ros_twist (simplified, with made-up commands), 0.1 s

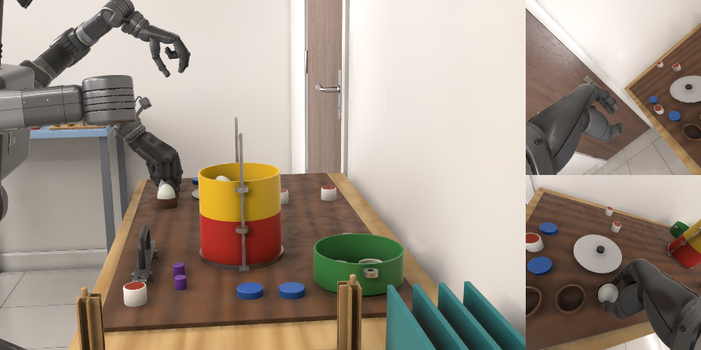R 450 -12 49, 9 23 -97, 87 -49 -4, 20, tips 15 22 124, 15 69 125, 6 43 71, -10 40 63, -21 39 57. L 467 264 300, 25 -5 -97, -95 16 -26, 25, tips 15 -27 125, 23 -66 125, 7 -67 125, -10 -40 66, -22 -39 59. Base. Camera 556 -1627 456, 8 97 -24, 100 -8 -2

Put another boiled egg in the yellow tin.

right_twist: {linear: {x: 0.001, y: -0.014, z: 0.110}, angular: {x: 0.00, y: 0.00, z: 0.00}}
right_gripper: {position: 0.005}
right_thumb: {thumb_x: 0.000, thumb_y: 0.000, thumb_z: 0.000}
right_index: {index_x: 0.000, index_y: 0.000, index_z: 0.000}
right_middle: {middle_x: 0.000, middle_y: 0.000, middle_z: 0.000}
right_ring: {ring_x: 0.000, ring_y: 0.000, ring_z: 0.000}
right_little: {little_x: 0.000, little_y: 0.000, little_z: 0.000}
left_twist: {linear: {x: 0.000, y: 0.000, z: 0.000}, angular: {x: 0.00, y: 0.00, z: 0.00}}
left_gripper: {position: 0.025}
left_thumb: {thumb_x: 0.000, thumb_y: 0.000, thumb_z: 0.000}
left_index: {index_x: 0.000, index_y: 0.000, index_z: 0.000}
left_middle: {middle_x: 0.000, middle_y: 0.000, middle_z: 0.000}
left_ring: {ring_x: 0.000, ring_y: 0.000, ring_z: 0.000}
left_little: {little_x: 0.000, little_y: 0.000, little_z: 0.000}
cmd_vel: {linear: {x: 0.000, y: 0.000}, angular: {z: 0.00}}
